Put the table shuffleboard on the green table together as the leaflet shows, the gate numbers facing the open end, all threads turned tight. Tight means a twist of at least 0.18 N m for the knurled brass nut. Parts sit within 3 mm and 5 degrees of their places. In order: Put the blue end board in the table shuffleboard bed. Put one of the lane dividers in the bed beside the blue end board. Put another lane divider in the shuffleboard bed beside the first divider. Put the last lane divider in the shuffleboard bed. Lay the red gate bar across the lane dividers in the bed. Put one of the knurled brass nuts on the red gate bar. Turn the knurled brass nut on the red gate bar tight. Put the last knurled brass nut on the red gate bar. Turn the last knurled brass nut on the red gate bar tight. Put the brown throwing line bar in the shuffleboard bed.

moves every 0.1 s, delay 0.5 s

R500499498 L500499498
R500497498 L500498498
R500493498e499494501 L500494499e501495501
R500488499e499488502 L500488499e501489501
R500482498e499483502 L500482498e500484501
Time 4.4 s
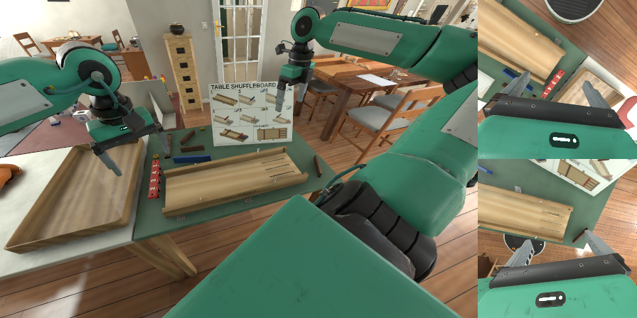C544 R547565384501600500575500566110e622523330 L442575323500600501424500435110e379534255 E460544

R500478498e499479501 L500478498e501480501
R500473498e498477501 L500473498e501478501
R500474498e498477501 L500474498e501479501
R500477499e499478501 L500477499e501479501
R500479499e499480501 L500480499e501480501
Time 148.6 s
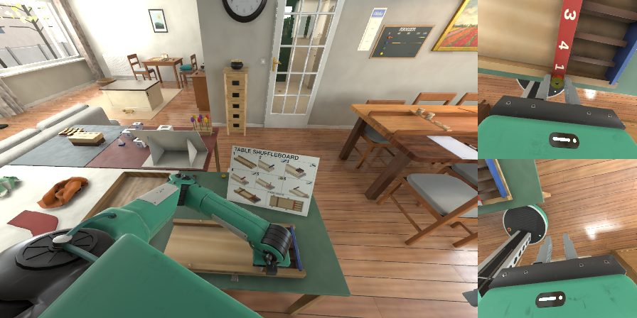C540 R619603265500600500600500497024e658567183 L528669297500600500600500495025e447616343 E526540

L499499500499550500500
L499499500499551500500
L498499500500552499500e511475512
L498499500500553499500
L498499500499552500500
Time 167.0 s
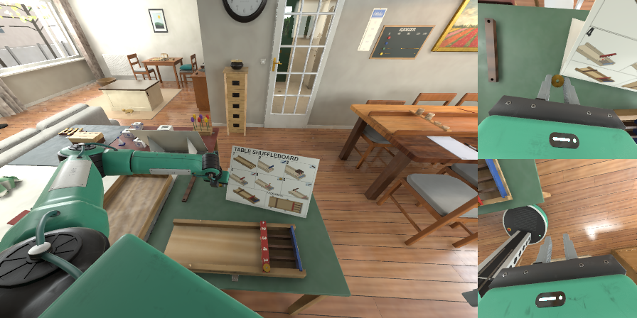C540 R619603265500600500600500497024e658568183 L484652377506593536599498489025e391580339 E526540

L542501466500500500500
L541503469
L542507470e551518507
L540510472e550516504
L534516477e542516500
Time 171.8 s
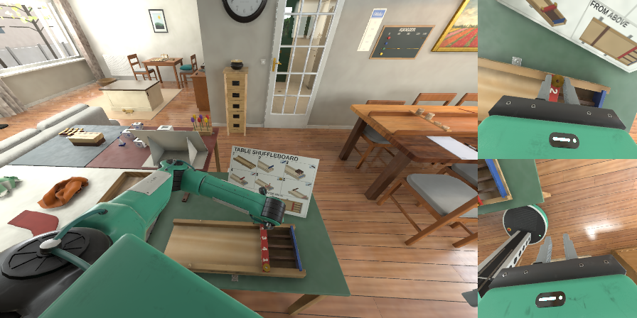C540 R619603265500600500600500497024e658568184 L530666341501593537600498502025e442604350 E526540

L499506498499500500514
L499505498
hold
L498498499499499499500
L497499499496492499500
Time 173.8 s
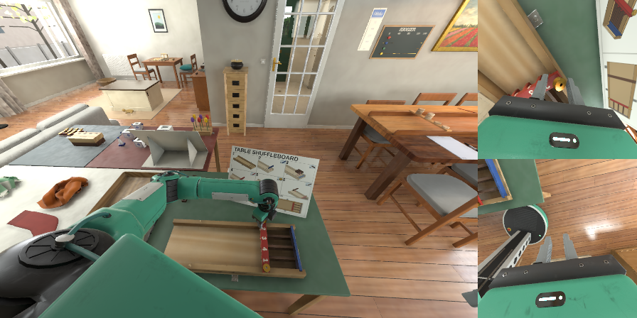C540 R619603265500600500600500497024e658567183 L530670341502600500566499575026e436614343 E526540

hold
hold
L498501499499522500500
L498501499499545499500
L498501499500553499500
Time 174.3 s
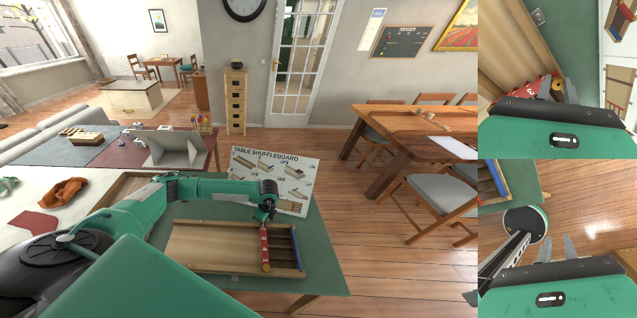C540 R619603265500600500600500497024e658567183 L530670341502600500565498576026e436614343 E526540

L498501499500554500500e504483511
L498501500500554500500
L498501500499554499500
L498501501499554499500
L498501501500553500500
L498501502500553500500
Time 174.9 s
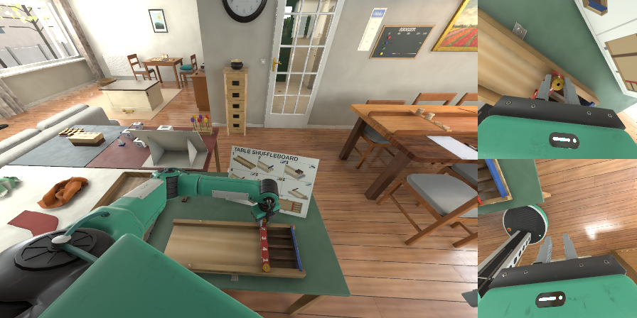C540 R619603265500600500600500497024e658568183 L530670341502600499594498533026e436610346 E526540

L498501502500554499500e506484507
L499501502500554499500
L499501502500554499500
L499501503500553500500
L500501503500553500500
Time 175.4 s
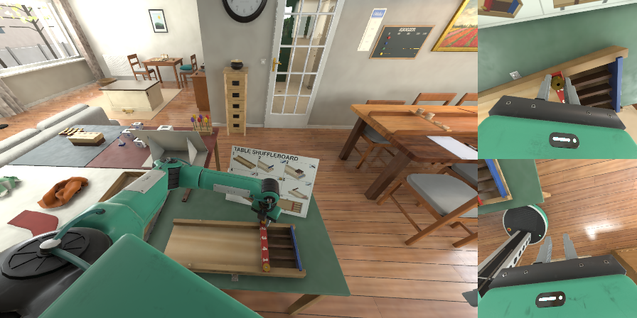C540 R619603265500600500600500497024e658568184 L530670340499600498572499430026e439600351 E526540

L500501503500554499500
L501501501499554499500
L500501499499554500500e508486505
L500501500499554500500
L500501500499554501500
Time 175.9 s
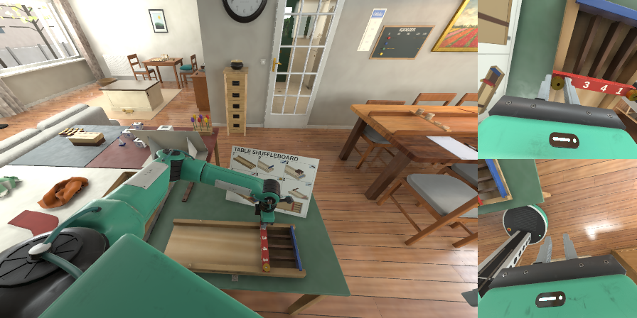C540 R619603265500600500600500497024e658568184 L530670340498600498490498401026e441594354 E526540

L500501500499554501500
L500501500499554500500
L500501500499555501500
L500501500500554501500
L500501500500553501500e508486503
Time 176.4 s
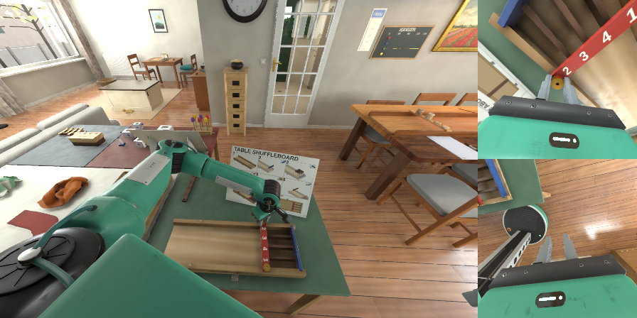C540 R619603265500600500600500497024e658568183 L530670341498600502406499465024e444585357 E526540

L499501500500553500500
L499501500501550500500
L499501501501532500500
hold
hold
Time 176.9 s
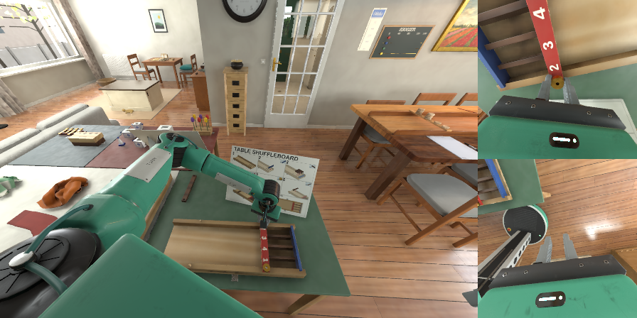C540 R619603265500600500600500497024e658567183 L530670341500600502415499553024e445581358 E526540

hold
L499501501501500500511
hold
hold
hold
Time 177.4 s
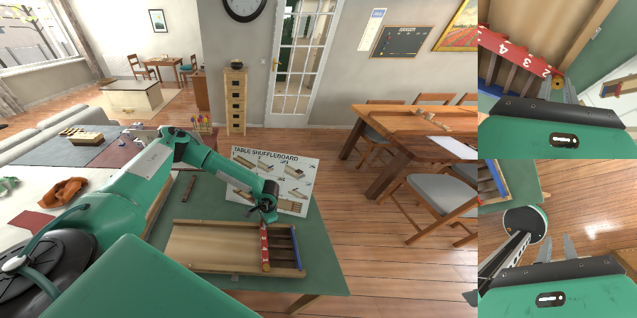C540 R619603265500600500600500497024e658568183 L530670341502600502467499594024e446576359 E526540

L499501499500487500500
L499501499500465500500
L499501500501450500500
L499501500501446500500
L500501501501445500500
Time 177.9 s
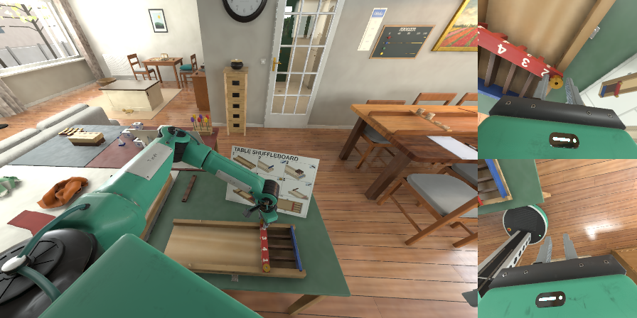C540 R619603265500600500600500497024e658567183 L530670341501600502467499594035e447576358 E526540

L500501500501444500500
L499501500501444500500e500511497
L499501500501444500500
L499499499501446500500
L498499498501446500500
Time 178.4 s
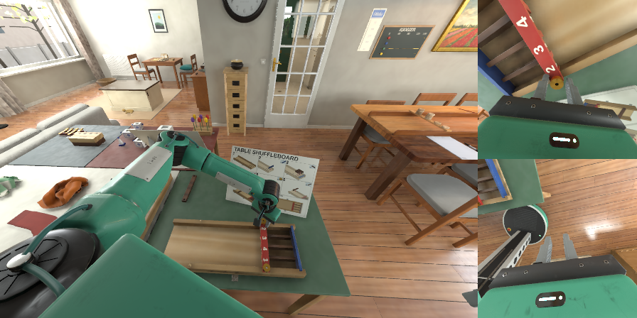C540 R619603265500600500600500497024e658567183 L530670341500600502417499556035e445580358 E526540

L500499497501445500500
L503499497501445499500
L507498496501445498500
L511499495501445497500
L514499496501444497500e500514495
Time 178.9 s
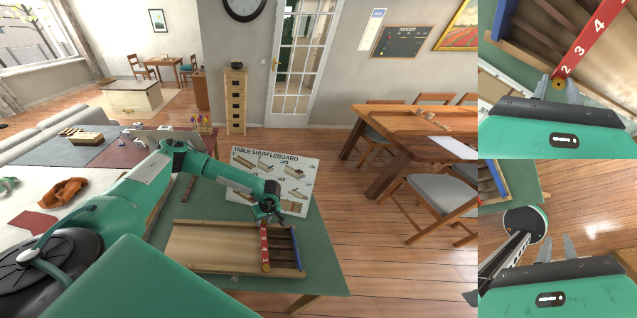C540 R619603265500600500600500497024e658567183 L529671341497600501415498447036e443588355 E526540

L518499497501444496500e500514495
L522499499503442495500e499516494
L526499502504442494500e499517493
L500503498498510502500 B500500500
hold
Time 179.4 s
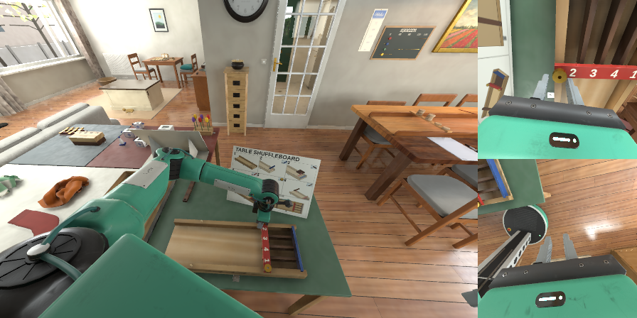C540 R619603265501600500600499497024e660568183 L527671341494600499492498400036e442594353 E526540

hold
hold
hold
L497501498500500501465
L498499499501500500500
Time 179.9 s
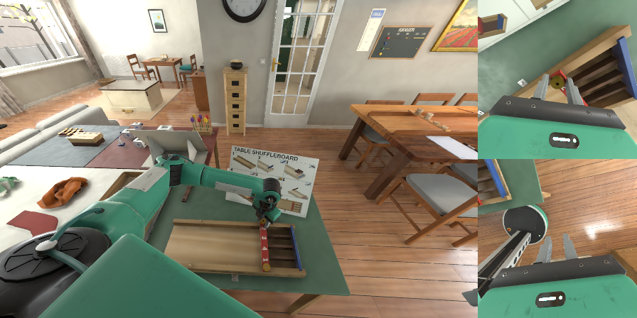C540 R619604265500600500600500497024e656568183 L525670340492600496547500412035e437597352 E526540

L499497500
L500496503501500499500
L502497501501501498500
L503497500502501497500
L504497499502501497500
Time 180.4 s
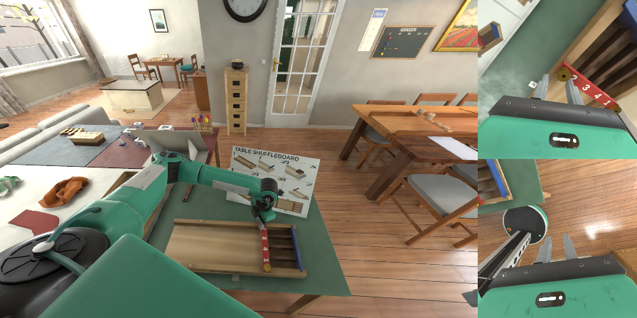C540 R619603265500600500600500497024e658567183 L525670339492600495542499409019e438597352 E526540

L506497499502500497500
L506497500502500496500
L507496499501501496500
L508496499501501497500
hold
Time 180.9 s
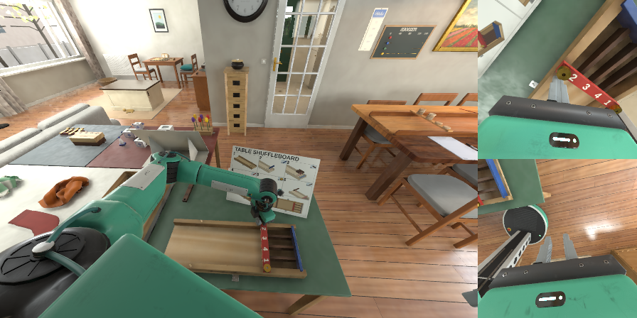C540 R619603265500600500600500497024e658567183 L525669340494600498542500409000e437597352 E526540

hold
hold
hold
L508496500
hold
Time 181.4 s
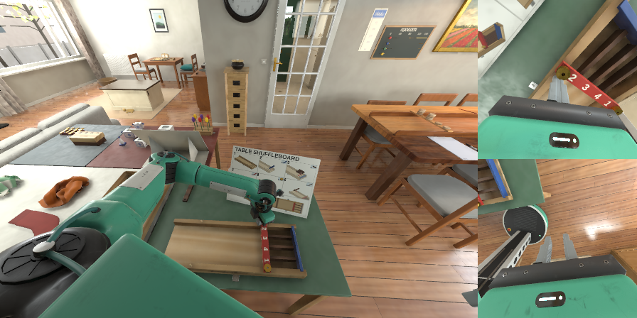C540 R619603265500600500600500497024e659568183 L526669339497600500542501409000e437597352 E526540

hold
L505496499
L501496499501501497540
L498496498
L496496497
L495498498500500499500
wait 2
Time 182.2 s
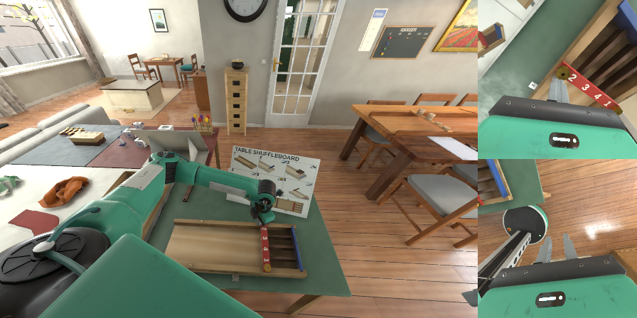C540 R619603265500600500600500497024e659568183 L525669340498600500542501409008e435597352 E526540

L499499500
hold
hold
hold
hold
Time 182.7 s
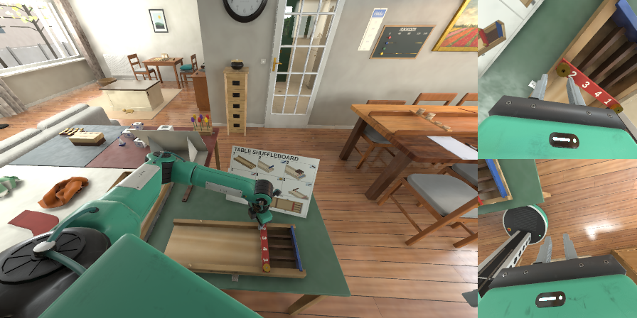C540 R619603265500600500600500497024e658567183 L523668339500600501542501409040e433596352 E526540

hold
L498499500
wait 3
L503500500
L507501501
L510501502
L512500502
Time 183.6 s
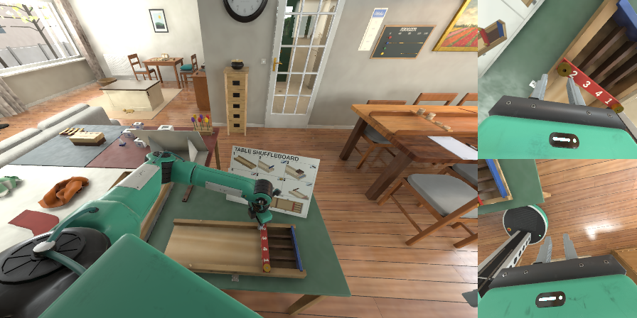C540 R619603265500600500600500497024e658567183 L523668339500600501542501409040e432596352 E526540

L510500501
L508501501499497500500
L504500500500481499500
L501499500501463500500
L499499500500455500500
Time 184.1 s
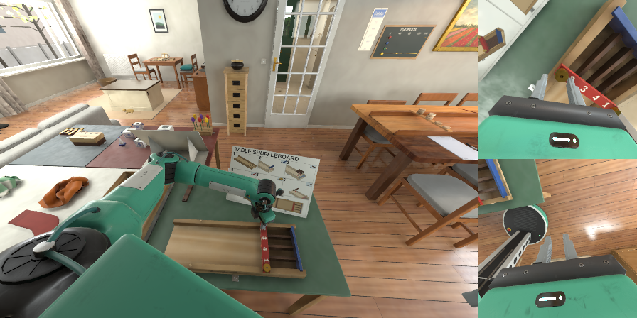C540 R619603265500600500600500497024e658567183 L528669340500600501542501409040e437597352 E526540

L498500499500454500500
L499500500501454500500
L499500499501455500500e500510495
L499499499501454500500
L499499500501453500500
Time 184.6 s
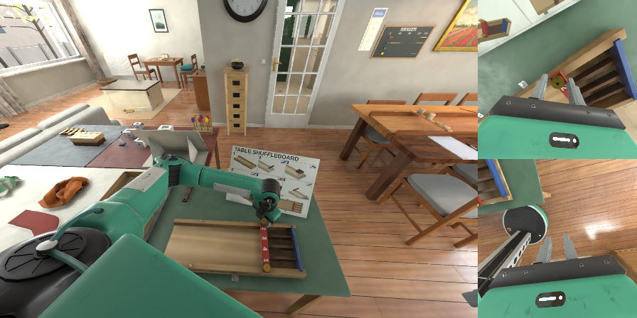C540 R619603265500600500600500497024e658567183 L530669340500600500572500431040e439600351 E526540

L499500499500454500500
L499499499500454500500
L499499499500454500500
L499500500501457501500
L499500500500474501500
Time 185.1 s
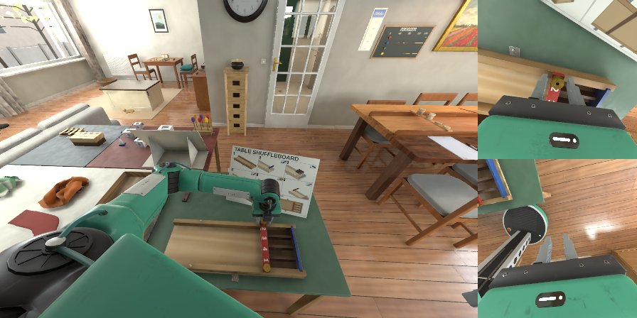C540 R619603265500600500600500497024e658567183 L530669341500600500598500520040e437608347 E526540

L499499499500491500500
hold
L498500500
hold
hold
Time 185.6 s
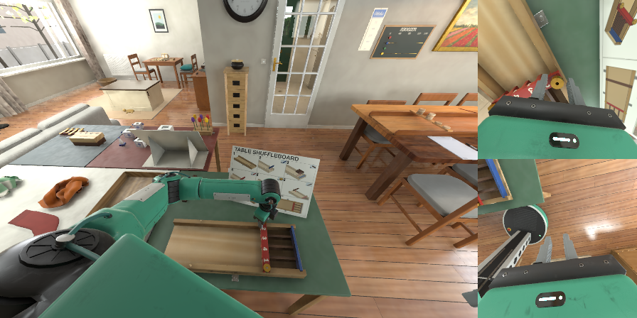C540 R619603265500600500600500497024e658567183 L530669341500600500558500581040e437615343 E526540

L499499499500500500495
L500499499500500500460
hold
hold
hold
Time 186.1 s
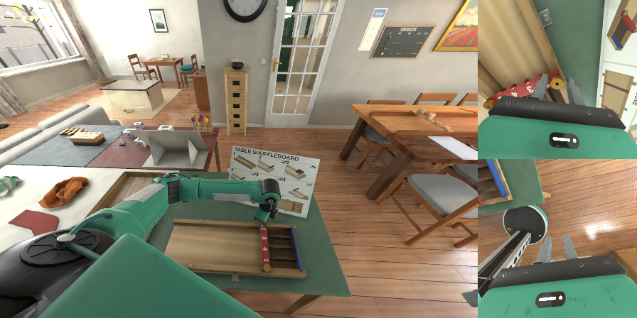C540 R619603265500600500600500497024e658567183 L530669341500600500557500582040e437615342 E526540

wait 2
L499500499500522499500
L499500499500543499500
L499500499500551500500e502482511
L499500500499552500500
L499500500499551500500
L499500500500551499500
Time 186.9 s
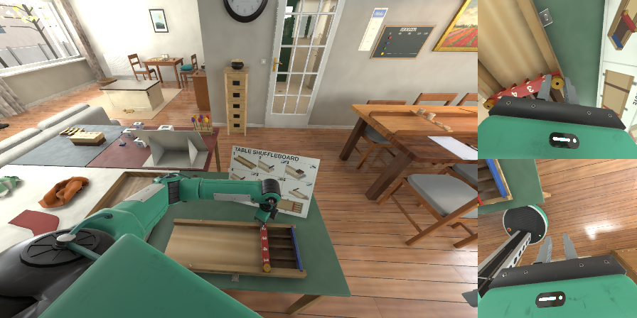C540 R619603265500600500600500497024e658567183 L530669341500600500557500582025e437615342 E526540

L499500500500551499500
L499499500499551500500
L499499500499551500500
L499499500499552499500e504484508
L499499500499551499500
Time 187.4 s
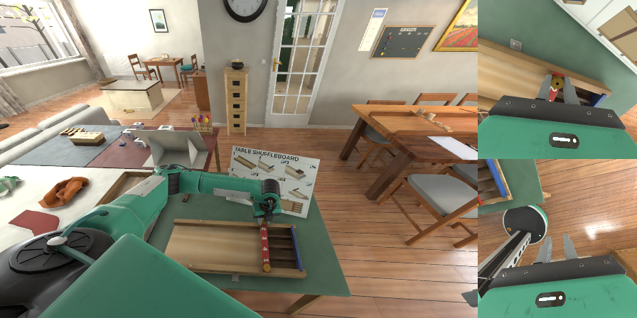C540 R619603265500600500600500497024e658568183 L530669341500600500600500496025e438606348 E526540

L499499500499551499500
L499499500499551499500
L499499500499552499500
L499499500499551499500
L499499500499552500500e506485505
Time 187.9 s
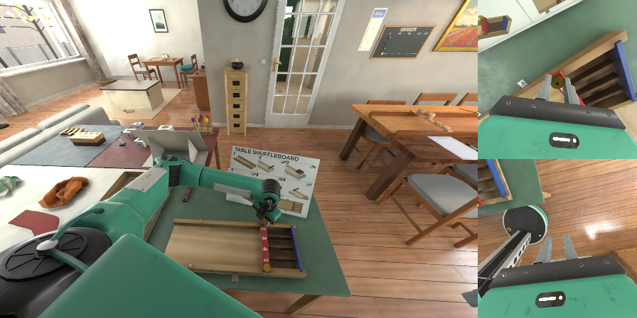C540 R619603265500600500600500497024e658567183 L530669340500600500561500421025e439599351 E526540

L499499500499551500500
L499499500499551500500
L499499500499551500500
L499499500499551500500
L499499500500552500500
